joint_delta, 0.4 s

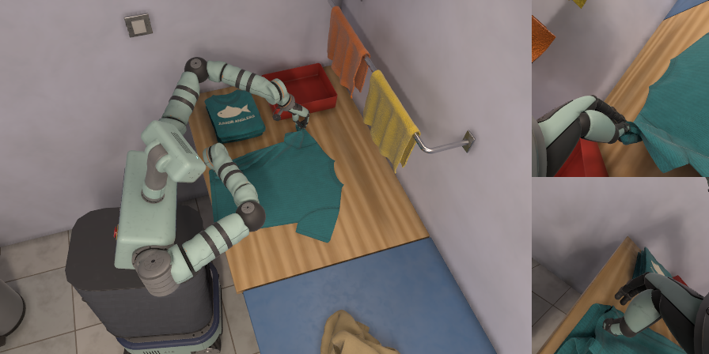R joints 118 0 -80 92 -119 56 -165, 271 283 839, 0 0 -100, -7 100 0, 35, tips 12 16 104, 18 63 105, 3 63 105. L joints 108 96 -91 101 100 -59 50, 604 391 907, 0 0 -100, -100 0 0, 0, tips 18 -44 101, 18 -51 107, 4 -35 99. Torso joints 120. Base. Camera 381 -787 2265, 4 57 -82, 100 -8 0

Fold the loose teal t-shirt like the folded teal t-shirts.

R492495495487511491478490t500508499i500494499m500496499 Lt501471477i497532482m500502498 B500500500
